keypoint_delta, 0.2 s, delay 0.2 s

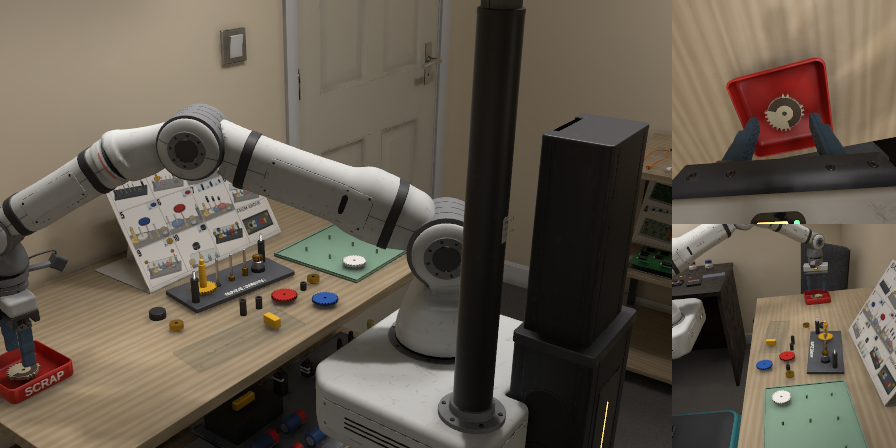R -544 695 1147, 0 100 1, 69 1 -72, 60. Base. Camera 1511, 0 37 93, 100 0 0

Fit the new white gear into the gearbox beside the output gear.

R555464542498501502504500496 B500500500
